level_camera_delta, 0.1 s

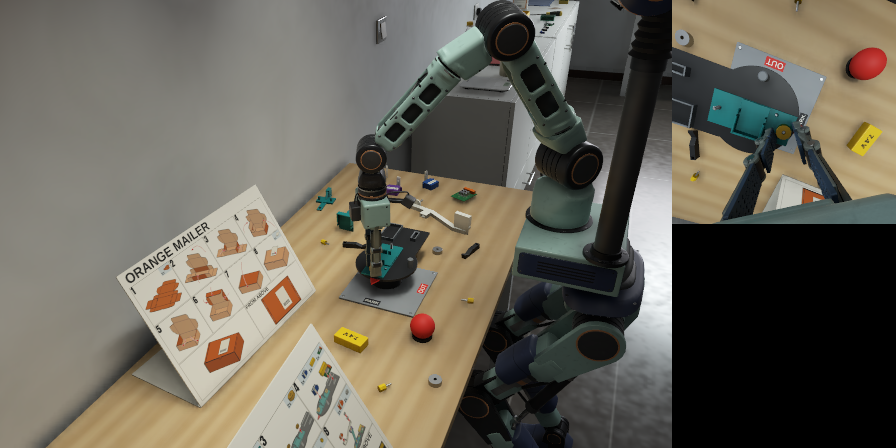R 54 774 1140, 0 100 0, 17 0 -99, 31. Base. Camera 865, -2 50 86, 100 4 0

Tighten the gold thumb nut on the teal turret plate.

R501500500500500500507 B500500500
